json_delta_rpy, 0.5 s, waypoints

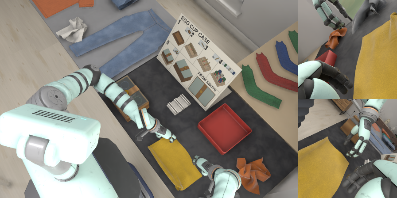R 414 -179 107, 0 4 -100, 3 100 4, 40, tips 12 13 105, 18 66 105, 3 65 105. L 383 17 61, 8 -6 -99, -61 78 -10, 40, tips 12 -13 104, 18 -66 105, 4 -66 105. Base. Camera 122 -228 1228, 24 36 -90, 82 -57 0

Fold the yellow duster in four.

{"right": {"position": {"x": -0.2, "y": -0.8, "z": -67.7}, "thumb": {"thumb_x": 0.1, "thumb_y": 0.2, "thumb_z": 0.0}, "index": {"index_x": 0.0, "index_y": -0.8, "index_z": 0.0}, "middle": {"middle_x": -0.1, "middle_y": -0.3, "middle_z": 0.0}}, "left": {"position": {"x": 38.2, "y": -7.3, "z": -20.9}, "rotation": {"roll": 1.6, "pitch": 3.2, "yaw": -34.0}, "thumb": {"thumb_x": 0.1, "thumb_y": 0.2, "thumb_z": 0.0}, "index": {"index_x": 0.0, "index_y": -0.1, "index_z": 0.0}, "middle": {"middle_x": 0.0, "middle_y": -0.1, "middle_z": 0.0}}}
